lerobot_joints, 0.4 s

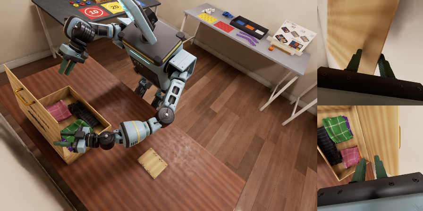R joints 131 21 -72 92 65 -99 -25, 604 -79 404, 64 -1 -77, 77 0 64, 22. L joints 99 27 -73 55 -17 22 -96, 789 116 249, 67 -74 -2, 74 67 8, 41. Torso joints 404. Base. Camera 868 588 1005, -57 -29 -76, -63 75 19
{"right_j1.pos": 130.5, "right_j2.pos": 20.5, "right_j3.pos": -71.6, "right_j4.pos": 91.5, "right_j5.pos": 65.1, "right_j6.pos": -99.1, "right_j7.pos": -25.1, "right_grip.pos": 20, "left_j1.pos": 99.4, "left_j2.pos": 27.3, "left_j3.pos": -72.8, "left_j4.pos": 55.3, "left_j5.pos": -16.9, "left_j6.pos": 21.9, "left_j7.pos": -96.2, "left_grip.pos": 37, "t1.pos": 404.0, "forward.pos": 0.0, "left.pos": 0.0, "turn_left.pos": 0.0}

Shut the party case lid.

{"right_j1.pos": 130.5, "right_j2.pos": 20.5, "right_j3.pos": -71.7, "right_j4.pos": 91.5, "right_j5.pos": 65.1, "right_j6.pos": -99.1, "right_j7.pos": -25.1, "right_grip.pos": 20, "left_j1.pos": 97.1, "left_j2.pos": 28.8, "left_j3.pos": -70.5, "left_j4.pos": 59.2, "left_j5.pos": -17.2, "left_j6.pos": 20.3, "left_j7.pos": -98.7, "left_grip.pos": 37, "t1.pos": 404.0, "forward.pos": 0.0, "left.pos": 0.1, "turn_left.pos": 0.0}
